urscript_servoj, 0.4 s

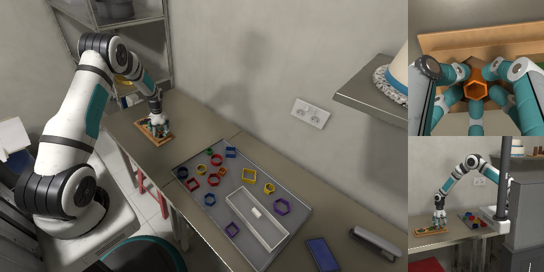R joints -41 54 88 0 38 8, 504 390 834, 0 0 -100, 84 54 0, 31, tips 0 -24 146, 22 -7 146, 14 19 146, -14 19 146, -22 -7 146. Torso joints 737. Base. Camera 140 -377 1595, 49 54 -69, 76 -65 3
servoj([-0.7182, 0.9372, 1.5382, 0.0038, 0.6632, 0.1471])
rq_move(204)
set_thumb([0.000, -0.024, 0.146])
set_index([0.022, -0.007, 0.146])
set_middle([0.014, 0.019, 0.146])
set_ring([-0.014, 0.019, 0.146])
set_little([-0.022, -0.007, 0.146])
set_torso([0.737])
set_base([0.000, 0.000, 0.0000])

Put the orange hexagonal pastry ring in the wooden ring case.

servoj([-0.7182, 0.9348, 1.5390, 0.0038, 0.6648, 0.1471])
rq_move(189)
set_thumb([0.000, -0.028, 0.147])
set_index([0.027, -0.009, 0.147])
set_middle([0.017, 0.024, 0.147])
set_ring([-0.016, 0.023, 0.146])
set_little([-0.027, -0.008, 0.147])
set_base([0.000, 0.000, 0.0001])
